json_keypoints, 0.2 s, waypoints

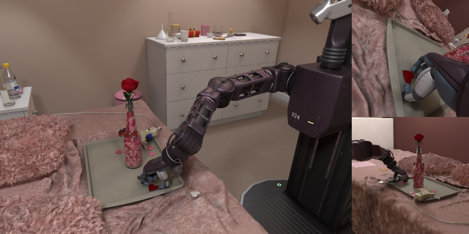R 663 -48 -1, 1 -1 -100, 73 -68 1, 19, tips 13 17 91, 14 62 91, 6 37 62, -8 34 55, -18 33 50. Camera 861 525 514, -39 -82 -42, -91 42 1
{"arm": {"points": [661.5, -46.6, 118.8, 648.1, -34.1, -1.4, 677.0, -60.9, -1.0], "thumb": [13.4, 17.1, 90.6], "index": [14.1, 61.6, 91.2], "middle": [5.5, 36.7, 62.5], "ring": [-7.9, 33.9, 55.2], "little": [-17.9, 32.8, 49.9]}}

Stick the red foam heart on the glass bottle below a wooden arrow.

{"arm": {"points": [662.8, -47.2, 116.0, 648.9, -34.7, -4.2, 678.6, -62.3, -3.7], "thumb": [14.1, 16.8, 90.8], "index": [13.1, 62.6, 91.2], "middle": [5.6, 36.7, 62.2], "ring": [-7.9, 33.9, 55.3], "little": [-17.7, 32.4, 49.5]}}
